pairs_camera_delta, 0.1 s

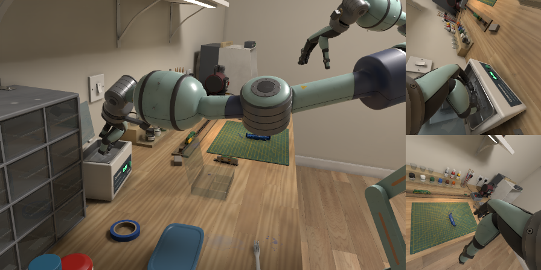R 394 -255 1126, -7 94 33, -51 -32 80, 96, tips 15 -12 123, 21 106 124, 4 106 125, -13 107 122. L -266 47 850, -53 82 22, -4 23 -97, 5, tips 18 -32 107, 18 -60 108, 7 -45 64, -10 -42 58. Camera 451, 7 -94 -33

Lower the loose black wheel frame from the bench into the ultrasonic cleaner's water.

R: position x=+0 y=+0 z=+0 | L: position x=-2 y=+21 z=+7 rotation rx=-0.1 ry=+0.0 rz=+0.1 grip=-5 thumb thumb_x=-1 thumb_y=-3 thumb_z=-2 index index_x=+1 index_y=+5 index_z=-3 middle middle_x=+0 middle_y=+0 middle_z=+0 ring ring_x=+0 ring_y=+1 ring_z=+1
